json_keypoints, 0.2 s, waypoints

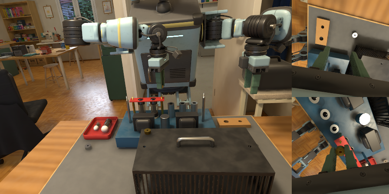R 365 -23 409, 0 0 -100, 95 -31 0, 20. L 438 305 410, 0 0 -100, 100 -1 0, 50. Base. Camera 1102 20 691, -90 -14 -41, -11 99 -9
{"right": {"points": [365.4, -22.9, 529.4, 346.0, -16.3, 409.5, 384.2, -28.9, 409.4]}, "left": {"points": [437.3, 304.4, 529.7, 472.6, 304.5, 409.8, 402.6, 305.1, 409.6]}, "base": [0.0, 0.0, 0.000]}

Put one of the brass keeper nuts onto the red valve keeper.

{"right": {"points": [365.4, -22.9, 517.4, 355.6, -19.4, 397.5, 374.5, -25.7, 397.4]}, "left": {"points": [437.2, 304.3, 529.7, 472.5, 304.3, 409.8, 402.5, 305.0, 409.6]}, "base": [-0.1, -0.1, 0.000]}
